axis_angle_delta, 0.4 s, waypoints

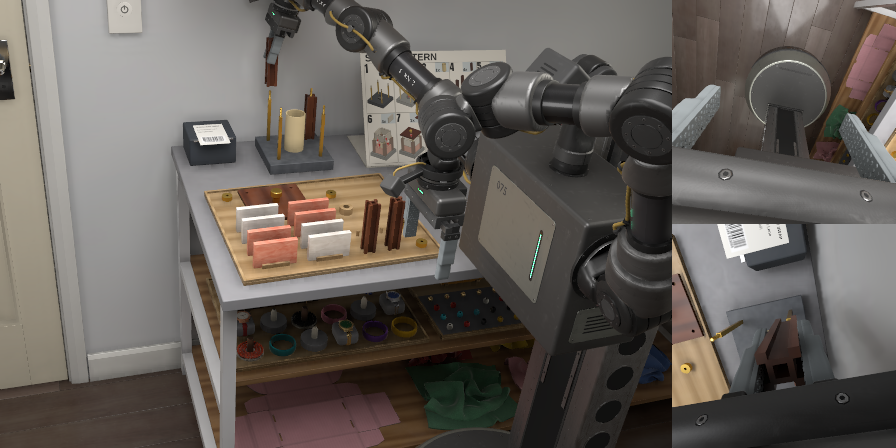R 352 -854 265, 26 -1 -96, -2 -100 0, 25. L 369 112 308, 0 0 -100, 0 -100 0, 110. Base. Camera 897 1038 982, -32 -79 -52, -94 33 8

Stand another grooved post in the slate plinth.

right position: 0.3 -0.1 -10.5; rotation: 0.08 0.98 -0.15 0.3; gripper: 1.6
left position: 0.1 0.0 -0.1; rotation: -0.22 0.96 0.17 0.1
base: 0.0 0.0 0.0
